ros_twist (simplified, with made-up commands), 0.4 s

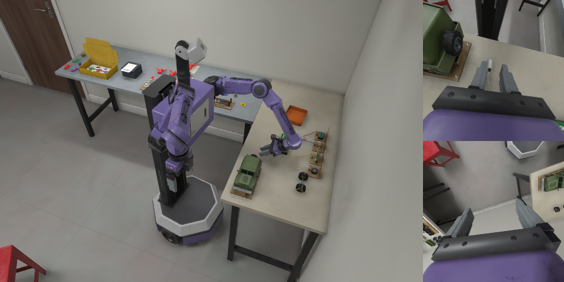R 354 -476 1262, 0 0 -100, 0 100 0, 94. L 444 178 838, -75 -16 -64, -21 98 0, 31. Base. Camera 785 -1008 2134, -35 61 -71, 87 50 0

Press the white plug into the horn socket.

right_twist: {linear: {x: 0.000, y: 0.000, z: 0.000}, angular: {x: 0.00, y: 0.00, z: 0.00}}
right_gripper: {position: 0.094}
left_twist: {linear: {x: 0.001, y: 0.000, z: -0.002}, angular: {x: 0.00, y: 0.01, z: 0.01}}
left_gripper: {position: 0.031}
cmd_vel: {linear: {x: 0.000, y: 0.000}, angular: {z: 0.000}}
